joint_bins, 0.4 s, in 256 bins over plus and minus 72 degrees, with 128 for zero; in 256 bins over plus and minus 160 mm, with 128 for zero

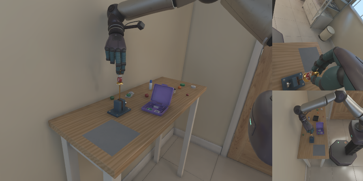R joints 15 58 35 52 1 97 -124, 592 67 184, 0 0 -100, -71 70 0, 8, tips 15 35 125, 23 58 125, 6 58 126, -10 43 56, -22 42 51. Torso joints 715. Base. Camera 189 494 322, 56 -75 -35, -79 -61 5

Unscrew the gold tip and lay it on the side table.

130 127 128 131 131 124 133 35 129 114 132 129 136 130 128 137 131 128 128 128 128 128 128 128 128 128 128
